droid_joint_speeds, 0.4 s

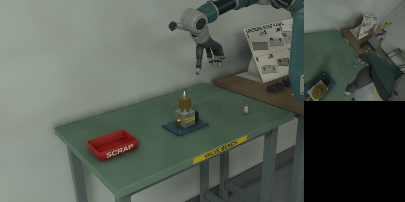R joints 111 43 -115 110 87 -110 157, 475 -227 229, -1 -1 -100, -9 -100 1, 96, tips 15 -12 123, 21 106 124, 4 106 125, -13 107 122, -28 104 102. Torso joints 767. Base. Camera -41 930 604, 52 -77 -37, -84 -54 -6

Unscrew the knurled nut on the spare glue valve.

[0.01, 0.02, 0.00, 0.02, 0.00, 0.00, 0.00, 0.00, 0.000, 0.000, 0.000, 0.000, 0.000, 0.000, 0.000, 0.000, 0.000, 0.000, 0.000, 0.000, 0.000, 0.000, 0.000, 0.000, 0.139, 0.164, -0.001]
